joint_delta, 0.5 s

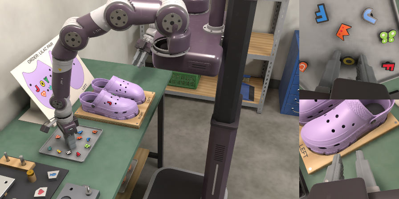R joints 34 43 71 72 -95 -44 -14, 330 -182 141, 28 65 -70, 94 -33 7, 24. L joints 19 84 18 64 -1 15 -144, 439 321 21, -2 0 -100, -81 59 1, 30. Torso joints 929. Base. Camera -174 1099 903, 26 -77 -58, -95 -31 -1

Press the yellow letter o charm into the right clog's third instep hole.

R499500500500500501500500 L501504500497500499499500 B500500500
